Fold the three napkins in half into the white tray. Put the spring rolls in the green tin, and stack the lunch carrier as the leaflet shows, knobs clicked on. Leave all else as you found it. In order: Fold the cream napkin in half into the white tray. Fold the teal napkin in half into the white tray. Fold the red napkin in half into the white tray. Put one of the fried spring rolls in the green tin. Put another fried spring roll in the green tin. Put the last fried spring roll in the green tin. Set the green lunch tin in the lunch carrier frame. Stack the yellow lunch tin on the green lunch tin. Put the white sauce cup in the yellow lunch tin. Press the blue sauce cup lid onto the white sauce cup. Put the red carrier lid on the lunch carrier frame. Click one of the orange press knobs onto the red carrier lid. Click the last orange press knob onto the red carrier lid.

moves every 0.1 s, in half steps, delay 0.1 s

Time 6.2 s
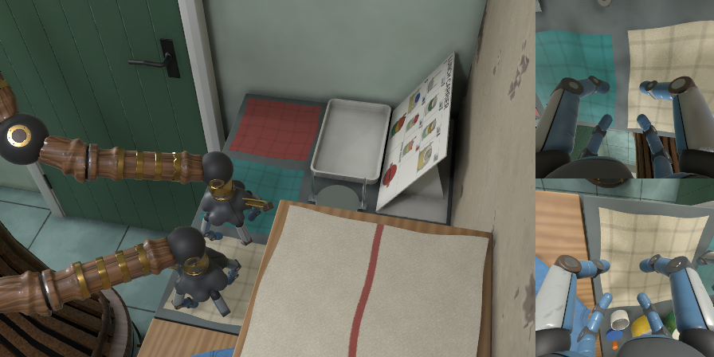C548 R445820441504598520585486551079t500451679i549500679m500549679r451500679e345732392 L458820491505598517549512414079t500549679i549500679m500451679r451500679e356714474

R501504508 L501504496
R499502506502502500500 L500502498
hold
hold
hold
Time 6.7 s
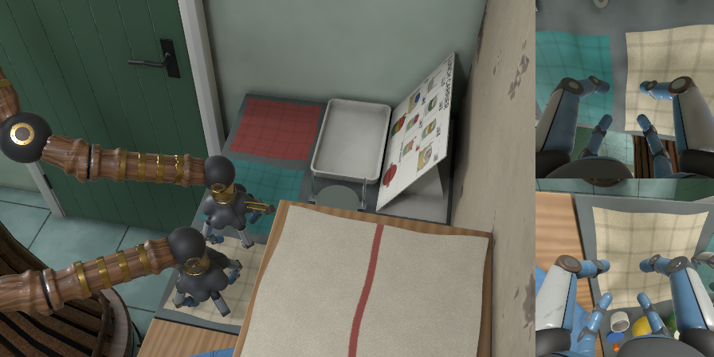C548 R445821442505598521586485549079t500451679i549500679m500549679r451500679e345733393 L459822489504598517550513415079t500549679i549500679m500451679r451500679e358713475

hold
R496496503 L497496504
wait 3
R496502503 L496502503
R498506502 L496506503
R498510502 L498510502
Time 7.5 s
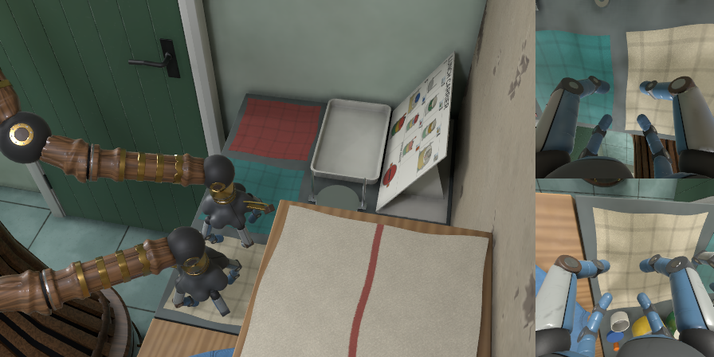C548 R445821442505598521586485549079t500451679i549500679m500549679r451500679e344733393 L458822490504598517550512414079t500549679i549500679m500451679r451500679e357713475

R498512502 L498512502e517496508
R499514504 L496514503500498500500
R499514504 L498516502
R498516502498500498500 L499518504
R496516503 L496518503498500498500
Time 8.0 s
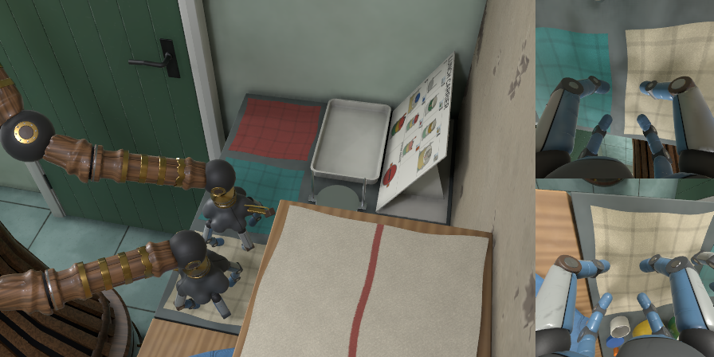C548 R445825443505598521586485549079t500451679i549500679m500549679r451500679e345733394 L458826490504598517551513415079t500549679i549500679m500451679r451500679e359714477

R497516504 L496514503
R498514502 L496512503
R498510502 L498510502
R498506502 L498508502
hold
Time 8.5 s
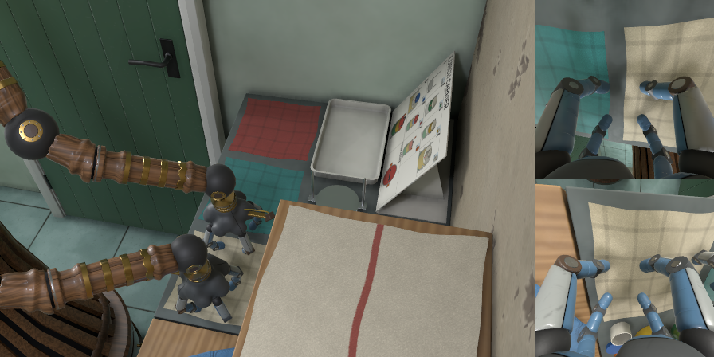C548 R445830443506598520586485549079t500451679i549500679m500549679r451500679e346733396 L458830490505599517551512415079t500549679i549500679m500451679r451500679e360715479

hold
R498502502 L498502502
R498504502 L498504502r499500500
hold
hold
